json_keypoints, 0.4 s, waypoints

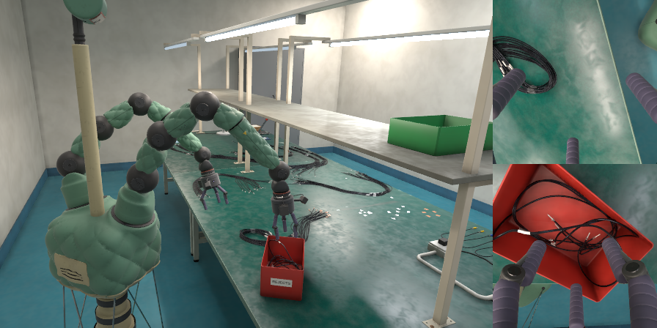R 210 -693 197, 1 -15 -99, -12 -98 15, 64. L 374 -313 177, -5 -35 -94, -79 59 -18, 102. Camera -936 -1028 807, 88 39 -28, 41 -91 2
{"right": {"points": [208.2, -674.6, 315.3, 215.1, -651.4, 190.4, 204.6, -734.0, 202.9]}, "left": {"points": [380.4, -271.5, 289.2, 326.3, -277.0, 166.0, 422.4, -349.1, 187.5]}}

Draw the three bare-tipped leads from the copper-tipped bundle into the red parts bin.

{"right": {"points": [238.1, -650.3, 403.0, 239.5, -640.6, 273.9, 249.5, -732.5, 303.6]}, "left": {"points": [380.4, -271.6, 289.1, 326.4, -277.1, 166.0, 422.4, -349.2, 187.5]}}
